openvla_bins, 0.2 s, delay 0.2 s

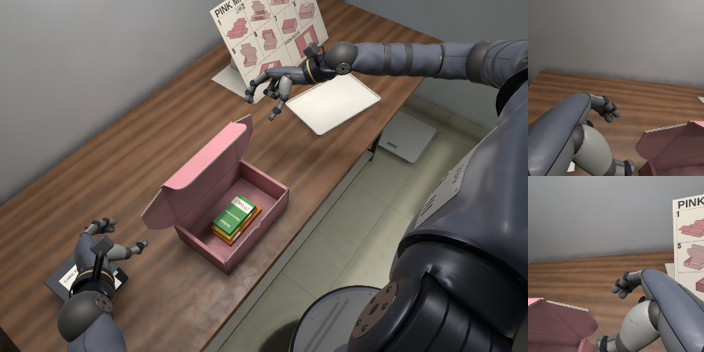R -7 -173 938, -54 80 28, -68 -60 42, 66, tips 15 6 125, 24 87 125, 6 87 126, -10 40 66, -21 40 59. L -273 116 747, 36 -17 92, 88 38 -27, 66, tips 15 -6 124, 24 -87 125, 6 -87 125, -10 -40 66, -22 -39 60. Base. Camera 1648, -2 -56 -83

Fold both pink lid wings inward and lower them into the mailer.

126 131 126 128 129 129 153 128 131 128 128 124 128 128 124 128 128 128 128 128 128 128 131 125 130 128 127 127 147 128 122 128 128 132 128 128 132 128 128 128 128 128 128 128 128 128 128
